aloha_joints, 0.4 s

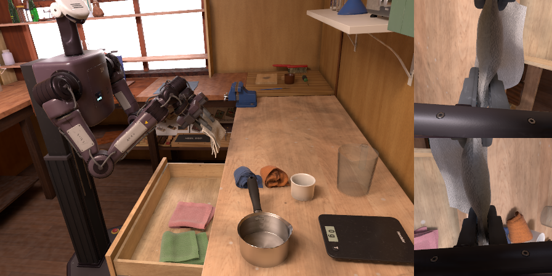R joints 21 5 -27 112 -12 -87 -51, 576 -40 1023, 67 13 -74, 74 -1 67, 10. L joints 19 0 -16 112 -35 -87 -40, 578 51 1023, 66 -15 -74, -74 1 -67, 11. Torso joints 753. Base. Camera 755 -1184 1514, -14 90 -42, 99 12 -7
[0.329, -0.003, -0.287, 1.955, -0.612, -1.516, -0.706, 0.10, 0.359, 0.079, -0.467, 1.957, -0.215, -1.524, -0.885, 0.09, 0.753, 0.000, 0.000, 0.000]

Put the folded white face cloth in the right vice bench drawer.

[0.324, -0.007, -0.277, 1.959, -0.616, -1.515, -0.713, 0.05, 0.365, 0.078, -0.474, 1.953, -0.213, -1.531, -0.881, 0.05, 0.753, 0.004, -0.056, 0.000]
